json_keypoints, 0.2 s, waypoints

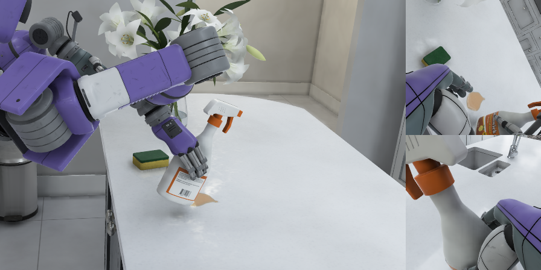R 452 -280 136, 48 -9 -87, -38 -92 -11, 49, tips 14 15 124, 20 80 125, 3 80 126, -12 79 122. L 436 -43 286, -16 -93 -32, -79 -7 61, 96, tips 15 12 123, 21 -106 124, 4 -106 125, -13 -107 122. Camera -601 -916 660, 81 48 -34, 53 -85 8
{"right": {"points": [394.2, -268.7, 240.9, 464.6, -248.2, 139.7, 438.5, -312.1, 132.4], "thumb": [14.3, 15.3, 124.5], "index": [20.3, 79.8, 125.5], "middle": [3.3, 79.7, 125.6], "ring": [-12.4, 78.6, 121.6]}, "left": {"points": [455.5, 69.4, 323.8, 390.0, -46.6, 321.2, 481.8, -38.9, 250.7], "thumb": [15.0, 12.0, 123.1], "index": [21.1, -105.7, 124.2], "middle": [4.0, -106.2, 125.3], "ring": [-12.6, -106.9, 121.5]}}

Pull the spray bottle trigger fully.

{"right": {"points": [371.3, -234.2, 251.4, 424.5, -211.1, 142.8, 402.5, -260.9, 135.3], "thumb": [18.4, 56.4, 111.2], "index": [20.1, 55.3, 120.4], "middle": [4.1, 65.2, 122.1], "ring": [-11.7, 72.0, 120.6]}, "left": {"points": [480.6, 58.1, 284.7, 401.8, -48.9, 294.5, 486.5, -55.7, 215.6]}}
